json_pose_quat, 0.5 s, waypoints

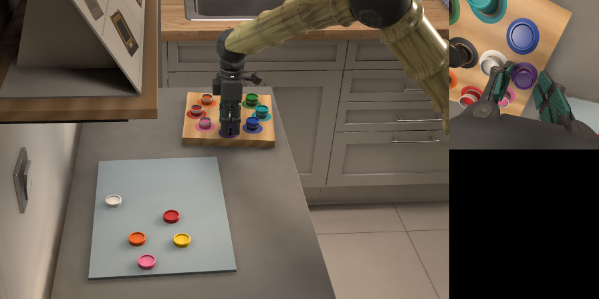R 568 -663 919, 0 0 -100, 26 96 0, 50. Camera 1083 715 1833, -28 -78 -56, -95 32 3
{"arm": {"position": [0.568, -0.663, 0.919], "rotation": [0.001, -0.133, -0.991, 0.001], "gripper": 0.050}}

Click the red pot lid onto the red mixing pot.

{"arm": {"position": [0.577, -0.653, 0.941], "rotation": [0.002, -0.128, -0.992, 0.000]}}
